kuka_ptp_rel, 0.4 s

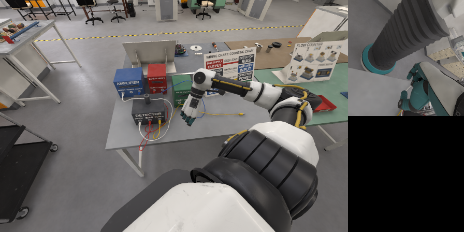R joints -6 76 119 106 -86 -103, 309 -356 1007, 23 2 -97, -58 81 -12, 19, tips 17 23 106, 17 71 108, 7 44 74, -10 40 66, -22 39 59. Torso joints 441. Base. Head -38 52. Camera 50 -52 1536, 48 -38 -79, -62 -79 0

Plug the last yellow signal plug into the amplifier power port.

PTP_REL {A1 0.23, A2 -0.32, A3 0.21, A4 -0.25, A5 -0.30, A6 0.37}
GRIP(19.5)
SET_base({forward -31.6, left -59.8, turn_left 6.90})
